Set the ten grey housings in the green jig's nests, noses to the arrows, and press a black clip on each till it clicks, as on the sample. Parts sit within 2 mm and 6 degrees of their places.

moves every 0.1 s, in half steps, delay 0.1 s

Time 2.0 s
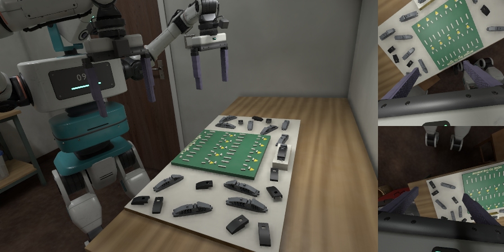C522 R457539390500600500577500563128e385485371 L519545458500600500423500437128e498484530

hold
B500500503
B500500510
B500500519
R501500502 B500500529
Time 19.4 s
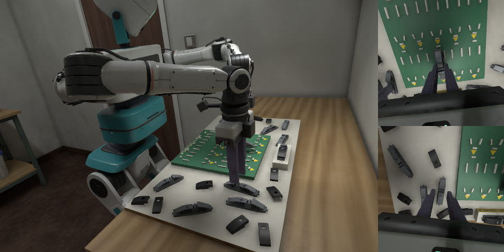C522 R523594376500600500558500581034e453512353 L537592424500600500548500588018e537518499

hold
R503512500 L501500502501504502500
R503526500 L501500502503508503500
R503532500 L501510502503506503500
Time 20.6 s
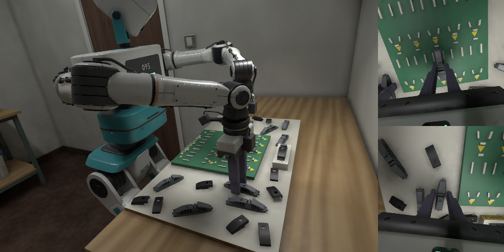C522 R524603376500600500558500582033e455517353 L538597424498600502551499586032e537521498

R500500500
hold
L500498500
R500490500 L500490500
R500480500 L500478500
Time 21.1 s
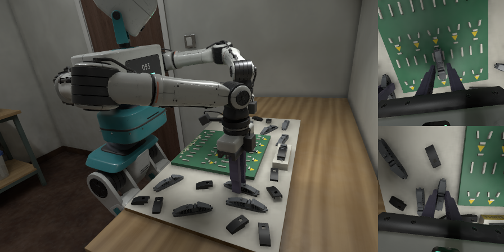C522 R524603376500600500558500582022e455517353 L538596424498600502551499586033e537521498

R500466500 L500466500
R500456500500502500500 L500458500
R500452503500508500500 L504468502502496499500
R502454509500520500500 L512484505502488499500
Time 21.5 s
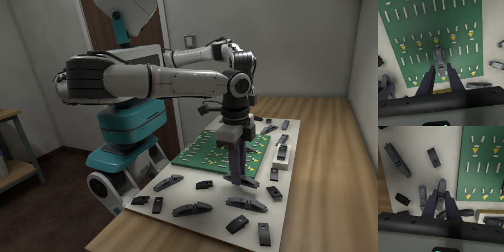C522 R524595376500600500559500581022e454514353 L538589424498600502551499586033e537518498

R505464517501542502500 L525494510500476500500e502490509
R507476526501562502500 L540494515499462498500e505492514
R507486532500576500500 L551496519499452498500e506498516
R505492536500586500500 L554500519500448500500e503496513
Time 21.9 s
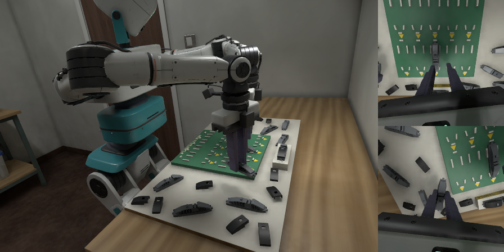C522 R525588381500600500584500554022e455510355 L545587427499600501531499595033e537516500

R507498539500590500500e517482520 L555500520502446499500
R507500539500590500500e519482521 L557500522500446497500
R509500537500590500500e519484521 L558500521499446498500
R507500539502590499500 L558500521500444500500
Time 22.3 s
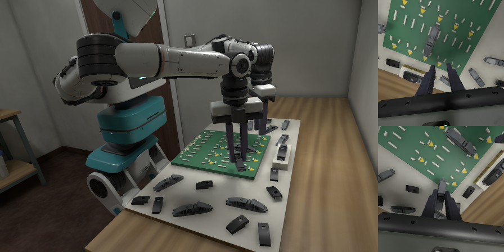C522 R526587389500600500599500489022e459506359 L557587431499600501490499599033e538515503

R508500536502590499500 L557500522502444499500
R506500537500590500500 L555502520500446497500
R507500539500590500500 L555504520500448497500
R509500537500592500500 L554504519499450498500
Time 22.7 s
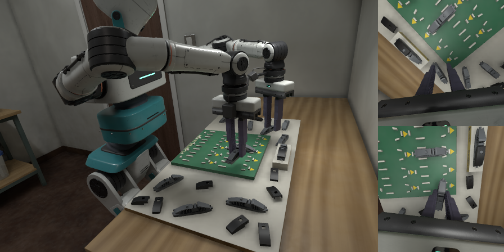C522 R528587397500600500570500429022e462503363 L570587436499600501449499586033e538517504

R508500536500592500500e515480526 L546506516499456498500
R508500536500590500500 L537510512502464499500
R509504537500588500500 L525510510502476499500
R508510536500586500500 L512506505499488498500
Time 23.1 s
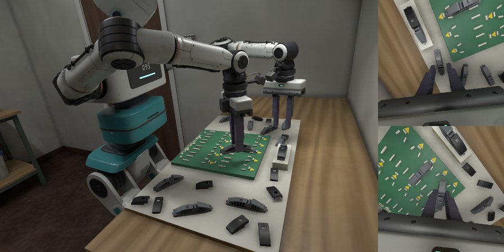C522 R530587405500600500509500400022e467500369 L579589439499600501425499567033e538519502

R505516530500574500500 L507502502499496498500
R504518526502560499500
R503516516502540499500
R501512507500522500500
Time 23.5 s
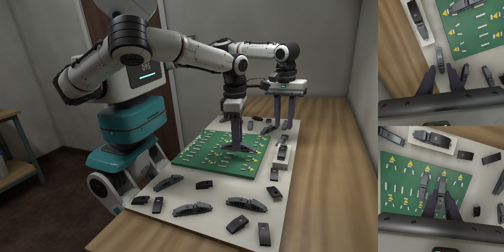C522 R531591412500600500458500409022e470499374 L580590440500600500423500564033e538519502

R501506504
R500502503500502500500
hold
R500500500
R502502499 L500502500
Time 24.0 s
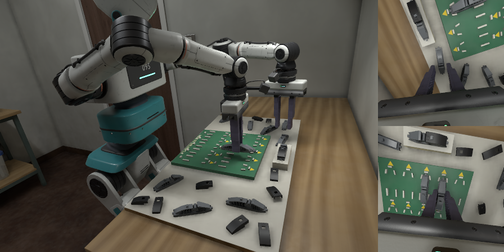C522 R531592412500600500452500412022e471499375 L580590440500600500423500564033e538519502

R502510499 L500518500
R499520498 L500536500
R499524498 L500544500
R500524500 L500544500e500518497
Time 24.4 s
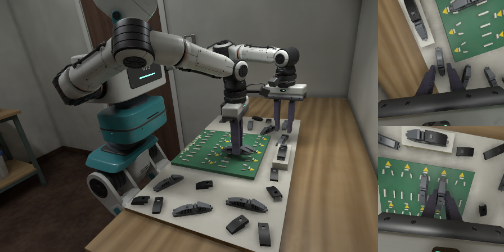C522 R531595412500600500453500412022e471500375 L580595440500600500423500564033e538521502

R500520500 L500536500e500512494
R500516500 L500528500
R500510500 L500518500
R500506500499502498512 L500512500500500500467
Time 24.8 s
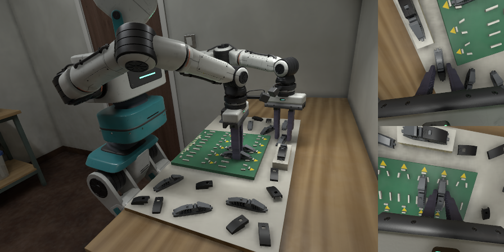C522 R531599412500600500453500412022e472503375 L580602440500600500423500564033e538525501

hold
R500502500500500500500
hold
hold
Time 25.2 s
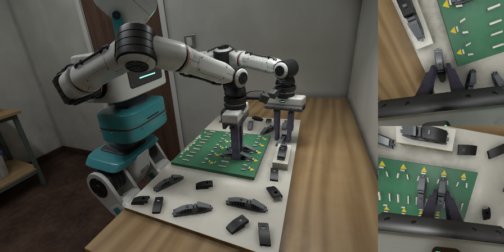C522 R531599412500600500452500412022e472503375 L580603440500600500423500564022e538526501

hold
hold
hold
R502498499 L501498502
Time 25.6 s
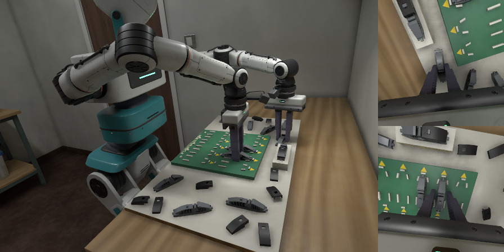C522 R531600412500600500452500412034e473503375 L580603440500600500423500564022e538526501

R500488500 L500490500
R500478500 L500480500
R500466500 L500466500
R499456498 L500456500
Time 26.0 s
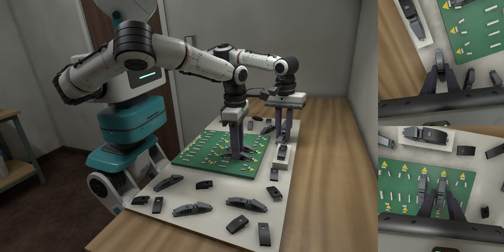C522 R531596412500600500452500412034e472502375 L580600440500600500423500564022e538525501

R493462492500496500500e486474496 L500452500
R484472479500492500500 L499456498
R466480453498486501500 L493466498500506500500
R448486429498480501500 L485478498500516500500
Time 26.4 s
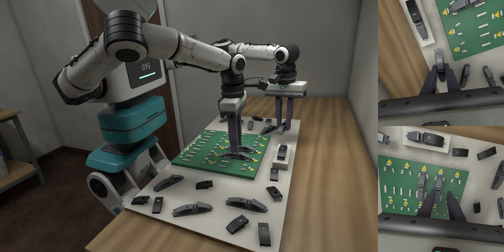C522 R529589409500600500456500410034e469497373 L580590440500600500424500565022e538520502

R435492411500474500500 L469486498500534500500e505484517
R428496403501472502500 L452490497501552502500e504484520
R426498400501470502500 L438496493501566502500e504490523
R424502402498470501500 L434498492500572500500e504492523
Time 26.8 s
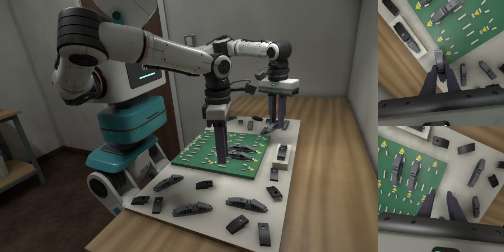C522 R514587389501600500474500403034e453495359 L572587439500600501447499585022e539517505

R425506403498470501500 L431498491498574501500
R428512406500472503500e407542449 L431500494500574503500
R440520417500476503500 L431506494501574502500
R450528432498480501500 L435512493501572502500
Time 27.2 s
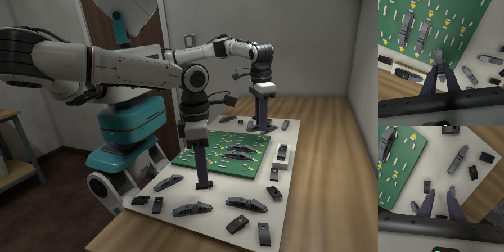C522 R500588370501600500494500400034e431500346 L559587438500600500494500600022e540516510

R467524457498486501500e459532483 L444516494500562503500e501504502
R483516478e477526489 L454518496498548501500
R494508490498498501500 L470516497500532500500
R497502497 L483514499501518502500
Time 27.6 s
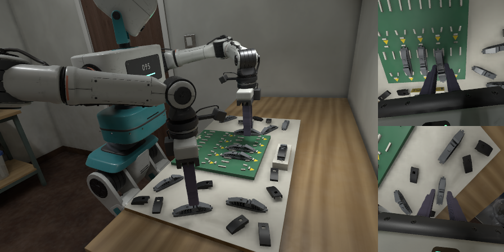C522 R492593360500600500505500400034e421508342 L545591436500600500543500590022e540516511

hold
hold
L500500500499500498500
hold
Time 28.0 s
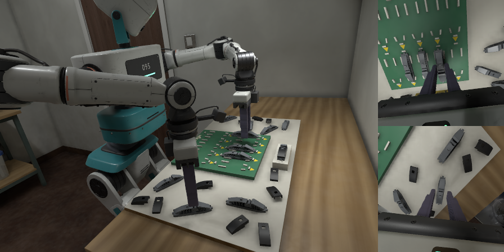C522 R492593359500600500505500400034e421508341 L544592436500600501548500588022e540517510

L500500500500500500500
R500502500 L500502500
R500512500 L500510500
R500524500 L500520500
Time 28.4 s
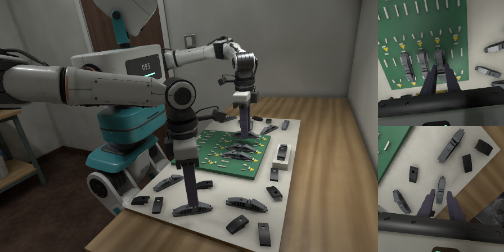C522 R492594359500600500505500400034e421508341 L544592436500600500548500588022e540517510

R500530500 L500526500
R501532502 L500524500
R500526500 L500518500
R500520500502500499500 L500514500
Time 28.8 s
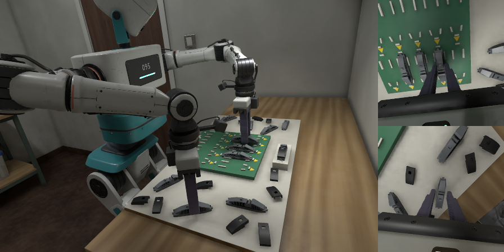C522 R492600360500600500505500400034e423510341 L544597436500600501548500588022e540520510

R500512500 L500510500
R500508500500500500466 L500508500500500500512
hold
hold
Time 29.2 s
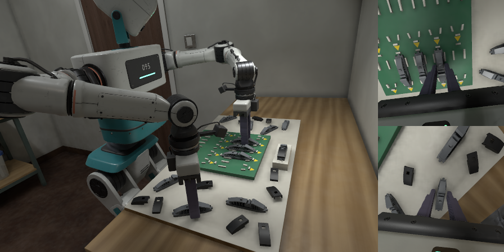C522 R492603360500600500505500400034e423511341 L544600436500600500548500588022e540521510

hold
hold
hold
R500498500 L501498502
R500490500 L501490502
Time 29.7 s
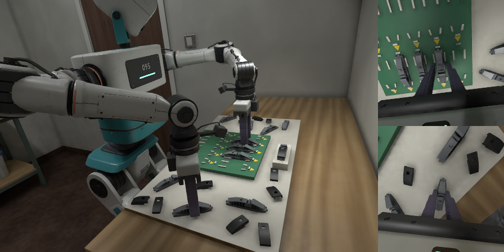C522 R492603360500600500505500400022e423511341 L544600436500600500548500588034e540522510

R500480500 L500478500
R500466500 L499466498
R500454503 L500458500500498500500
R501452510500502500500 L508460506500494500500
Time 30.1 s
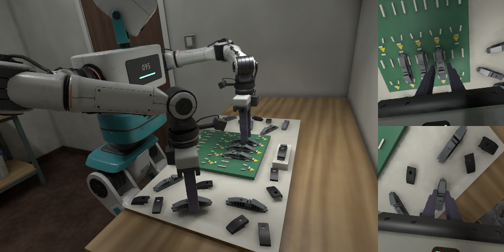C522 R492597360500600500505500400022e422510341 L544594436500600500548500588034e540520510

R504456523500506500500 L518470514500486500500
R507466550501512502500e519474510 L537482526500468500500e501484523
R511474576500518500500 L557486538500452500500e502486530
R514484594498520501500 L571492550501440502500e503496537
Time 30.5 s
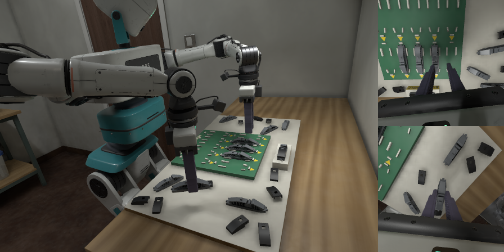C522 R493589368500600500498500400022e423506342 L550588440500600500531500595034e540516514

R516494603501522502500 L577496554500434500500e503500537
R516500609503524500500 L581500556500430500500e502502536
R516500609502526499500 L581500556500430500500e501500528
R516498609502526499500 L581500556502432499500
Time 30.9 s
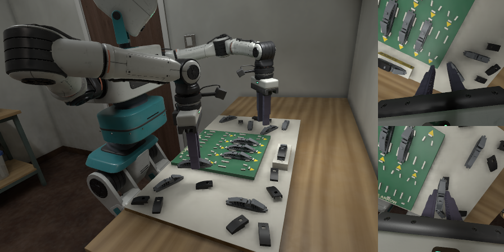C522 R496587390500600500481500402022e436500347 L567587452499600500481500598034e541516522

R516500609500526500500 L581500556502432499500
R516506606500524500500 L580506555500432500500
R516510603503524500500 L576514553499434498500
R513516590503522500500 L565522547502444499500
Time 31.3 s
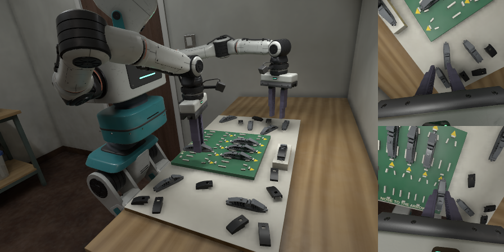C522 R500588414499600499463499407022e453496358 L585588464499600500434499575034e541517525

R510518571502516499500 L553524536502456499500
R507516544502510499500 L535522522502472499500
R503512524502506499500 L519516513500484497500
R501506510 L508508503
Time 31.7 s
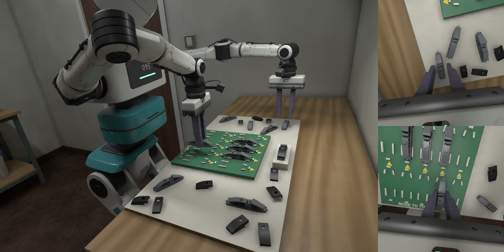C522 R502591427500600500453499412022e464496368 L594592471499600500416499554034e542521524

R500502503
L500500500500500500500
hold
R500502500 L500502500
R502510499 L500512500e500496497
R500520497 L500524500e502506496
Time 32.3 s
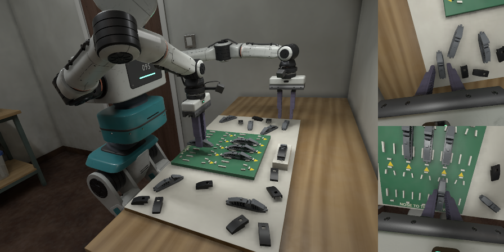C522 R502592428500600500452500412022e465497369 L595594472500600500414500551034e542521524

R500526497e507506505 L503530500e500512497
R500524500 L501532502
R501518502 L500526500
R500514500 L499520498
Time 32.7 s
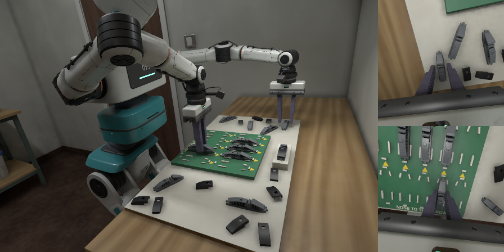C522 R502597428500600500452500412022e466498370 L596600472500600500414500551034e542523523

R500510500 L499512498
R500506500500500500512 L500508500500500500466
R500504500
hold
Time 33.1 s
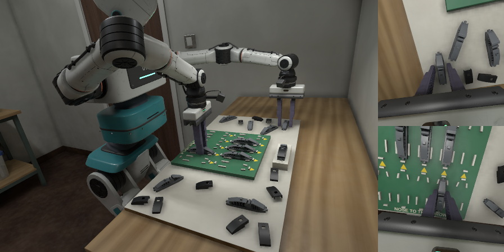C522 R502599428500600500452500412022e467499370 L596603472500600500414500551034e542525523

R500500500
hold
hold
R500498500 L500498500
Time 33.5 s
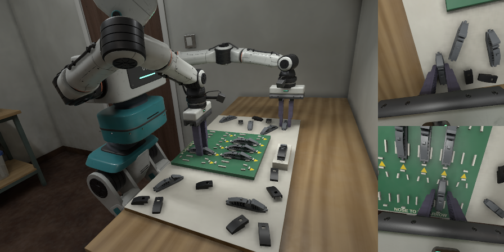C522 R502600428500600500452500412034e467499370 L596603472500600500414500551022e542525523

R500490500 L500490500
R500480500 L500480500
R500466500 L500466500
R499456498 L497454500
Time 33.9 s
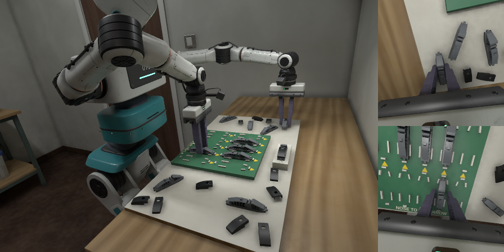C522 R502596428500600500452500412034e466498370 L596600472500600500414500551022e542524523

R496460495500496500500 L489452496500494500500
R491472489500490500500 L474456491500486500500
R483480478500482500500 L446466481501472502500
R475486466500472500500 L420474469501458502500e496470525
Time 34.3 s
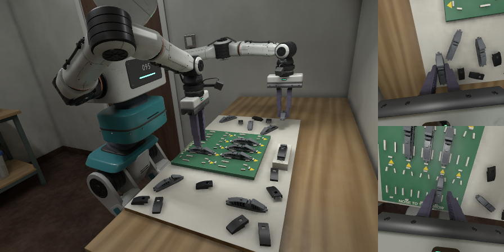C522 R501589426500600500457500410034e463495368 L591590470500600500410500544022e542519526

R467492457498466501500 L399484464501446502500
R463496452498462501500 L386492459500440503500
R463498452500460500500 L382498457500438503500
R464500450500460500500 L381500456500438503500
